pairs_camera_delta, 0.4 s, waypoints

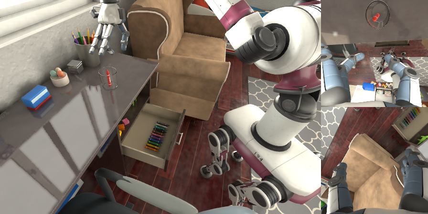R 333 -508 828, -6 71 70, -90 27 -35, 126, tips 0 -75 145, 23 74 147, 0 74 147, -23 74 147. L -163 -223 649, 3 84 54, 52 -47 71, 45, tips 0 33 145, 23 -100 132, 0 -31 146, -23 -99 132. Camera 905, 6 -71 -70

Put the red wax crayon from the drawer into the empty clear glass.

R: position x=+0 y=+0 z=-1 rotation rx=+0.1 ry=+0.0 rz=+0.1 | L: position x=+6 y=-3 z=-6 rotation rx=-0.1 ry=+0.2 rz=-0.2 grip=+1 thumb thumb_x=+0 thumb_y=+0 thumb_z=+0 index index_x=+0 index_y=-3 index_z=-3 middle middle_x=+0 middle_y=+0 middle_z=+0 ring ring_x=+0 ring_y=-4 ring_z=-3
